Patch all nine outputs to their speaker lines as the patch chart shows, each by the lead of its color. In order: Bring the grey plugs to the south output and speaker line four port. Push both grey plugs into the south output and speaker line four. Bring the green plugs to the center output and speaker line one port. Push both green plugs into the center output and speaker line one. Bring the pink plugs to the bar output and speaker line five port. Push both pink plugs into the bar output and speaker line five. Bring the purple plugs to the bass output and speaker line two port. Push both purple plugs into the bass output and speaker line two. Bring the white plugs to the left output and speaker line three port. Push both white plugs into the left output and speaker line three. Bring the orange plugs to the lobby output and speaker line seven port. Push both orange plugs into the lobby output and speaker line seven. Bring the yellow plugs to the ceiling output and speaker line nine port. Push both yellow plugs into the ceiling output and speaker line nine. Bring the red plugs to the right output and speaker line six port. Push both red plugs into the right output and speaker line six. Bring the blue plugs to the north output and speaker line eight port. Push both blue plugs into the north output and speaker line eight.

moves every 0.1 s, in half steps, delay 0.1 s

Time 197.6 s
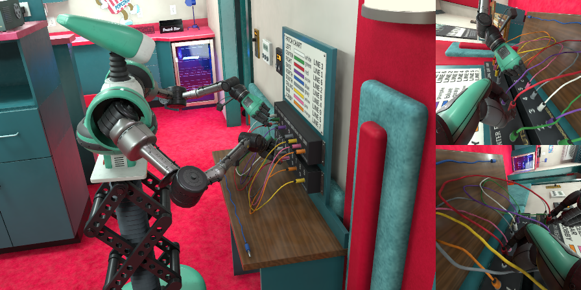C525 R542675586569571510485500599002t515535625i516559626m506545565r490542558l478542552e465640490 L537647620568572510485500599002t516465624i516441626m507455565r490457557l478458552e439634687

R502510493
R500504497 Lt500494499r500501501l500501501
hold
hold
hold
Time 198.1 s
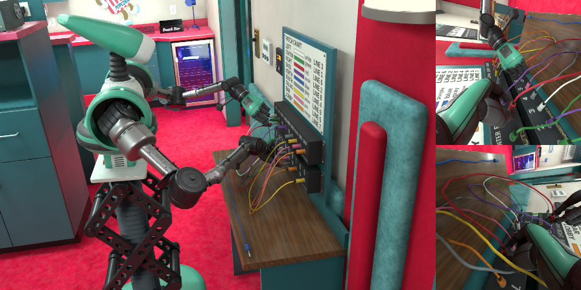C525 R542676585569571510485500599002t515535625i516559626m506545565r490542558l478542552e465640489 L537647620568572510485500599002t516465624i516441626m507455565r490458558l478459552e439634687

hold
L502500499501500502500
R503500500500500503500 L506498500500500503500
R506498500500502503500 L510498499500502506500
R507498502500502503500 L513498500500502506500
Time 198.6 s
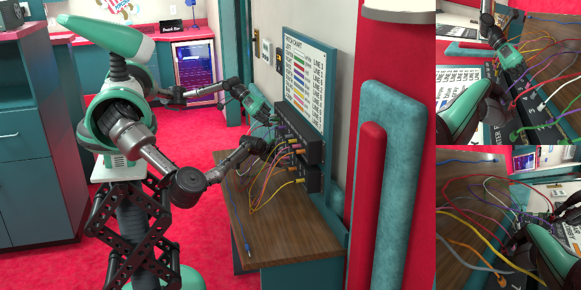C525 R543676585568572510485500599002t515535625i516559626m506545565r490542558l478542552e465640490 L538647620567574510486500599002t516465624i516441626m507455565r490458558l478459553e441633686

R508498501500502503500 L513498500501502504500t499493498
R508498501 L511498501
R510498502 L510500502
R510498502 L510500502
R508500501 L508500501
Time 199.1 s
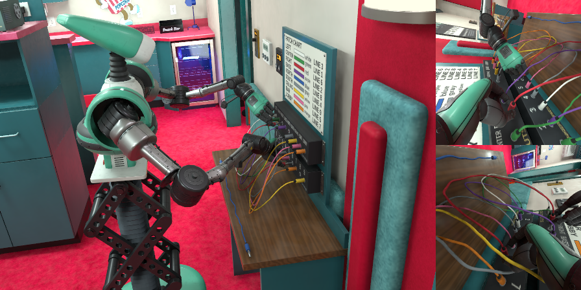C525 R545676586568573509486500599002t515535625i516559626m506545565r490542558l478542552e467640491 L542647621565575510487499599002t515465624i516441626m507455565r490458558l478459553e444633685

R506500500 L506500500
hold
hold
R500498500
hold
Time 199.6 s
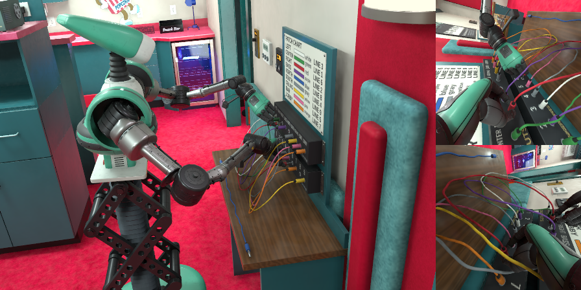C525 R546676586568573509486500599002t515535625i516559626m506545565r490542558l478542552e467639492 L542647621566575510487499599002t515465624i516441626m507455565r490458558l478459553e444633684

R503500500t501509498i502489497l500499501 L502498499t501492497i502509497
R508500501t501514496i502485495 L507500499t501488496i502513496r500499499
R514500501i503485495m500500499r500501499l500500499 L514500501t501487495i502514495m500500499l500499499
R520500501t502515495i503484494 L518500503r500499498
R521498503t502516495i503483494m500500498 L520498504502500499500t500486495i502515495m500500498
R521498503t501519493i503480492 L520502504t500483494i503517494
